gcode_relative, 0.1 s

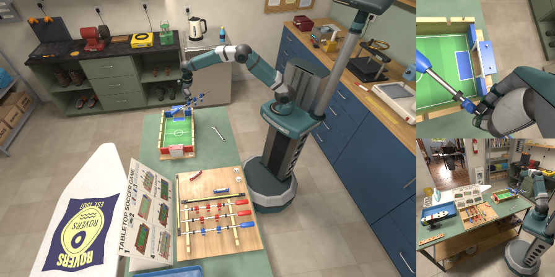R 455 -432 173, -6 58 -81, 11 -80 -59, 2, tips 15 39 124, 20 56 125, 4 56 126. Base. Camera 975 610 1053, -35 -58 -74, -83 56 -4

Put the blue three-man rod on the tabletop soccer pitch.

G91 G1 X19.4 Y6.8 Z-3.1 A0.0 B-0.2 C-3.6 S0.3
